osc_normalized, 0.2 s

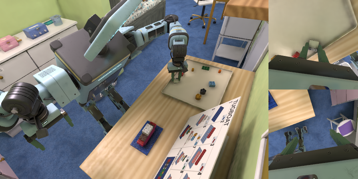R 301 -379 224, 0 0 -100, 0 -100 0, 110. L 402 329 29, 0 -1 -100, -73 -69 1, 31. Base. Camera 743 -357 718, -52 47 -71, 75 66 -11

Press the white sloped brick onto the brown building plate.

[0.000, 0.000, 0.000, 0.000, 0.000, 0.000, -1.00, -0.001, 0.000, 0.059, 0.000, 0.000, 0.000, 1.00, 0.000, 0.000, 0.000]
